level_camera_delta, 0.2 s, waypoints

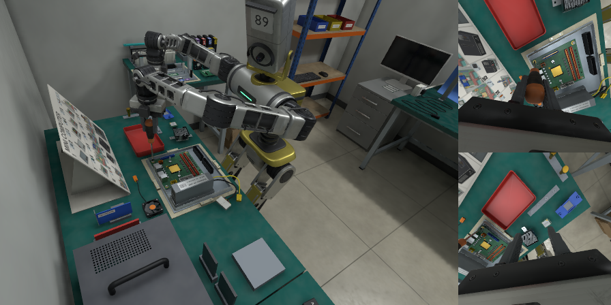R -246 557 1031, 0 100 0, -4 0 100, 52. L -221 587 784, 0 100 0, 99 0 -13, 28. Base. Camera 777, 8 64 76, 99 -13 0

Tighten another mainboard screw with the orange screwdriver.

R500500500 L500504500499557500490 B500500500
